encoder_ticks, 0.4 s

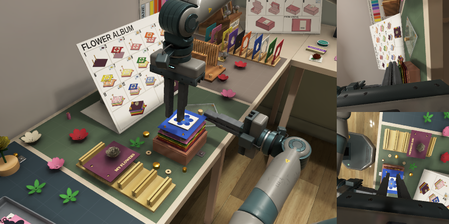R joints 104 16 -110 97 -78 73 -14, 590 -18 147, 0 0 -100, 100 2 0, 24. L joints 32 1 -88 103 -58 -91 -11, 546 -140 87, 100 -7 0, 0 0 -100, 1. Torso joints 697. Base. Camera 252 536 631, 44 -68 -59, -83 -56 2
3226,2226,799,3146,1156,2877,1886,24,2409,2059,1047,3224,1388,1014,1918,1,697,0,0,2048

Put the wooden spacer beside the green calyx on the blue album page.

3226,2225,798,3147,1155,2876,1886,24,2407,2059,1041,3212,1385,1016,1932,3,698,0,0,2048
